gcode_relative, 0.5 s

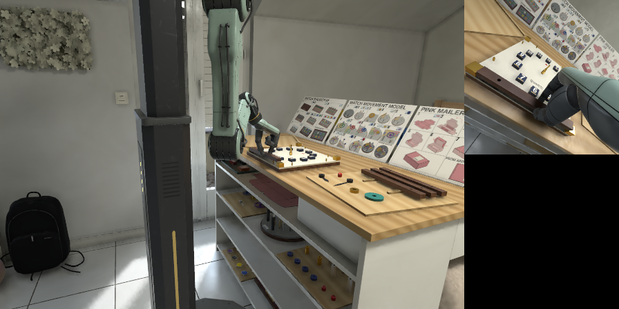R 383 283 58, 1 0 -100, 100 -2 1, 7, tips 20 38 148, 21 73 150, 8 54 76, -13 51 67. Base. Camera -231 -804 371, 37 90 -25, 93 -38 0

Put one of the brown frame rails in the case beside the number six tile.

G91 G1 X0.4 Y-1.1 Z-8.1 A1.6 B-0.1 C-0.1 S0.0
M100 (thumb) -0.5 -4.0 1.9
M100 (index) -1.1 3.7 1.8
